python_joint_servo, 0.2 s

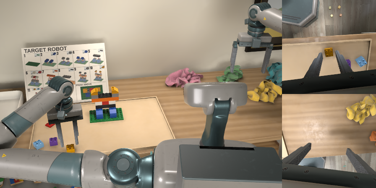R joints 134 29 -121 71 -53 97 -146, 654 -260 259, 0 0 -100, 0 -100 0, 128. L joints 119 92 -97 129 103 -107 -123, 362 496 53, 1 0 -100, -32 95 0, 46. Torso joints 446. Base. Camera -571 167 859, 85 3 -52, 4 -100 1
right.servo_j([2.341, 0.508, -2.114, 1.242, -0.919, 1.690, -2.553])
right.gripper.move(0.128)
left.servo_j([2.075, 1.606, -1.698, 2.243, 1.791, -1.866, -2.150])
left.gripper.move(0.046)
torso.move(0.446)
base.move(0.000, 0.000, 0.000)

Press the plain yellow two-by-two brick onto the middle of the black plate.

left.servo_j([2.066, 1.611, -1.706, 2.248, 1.780, -1.855, -2.151])
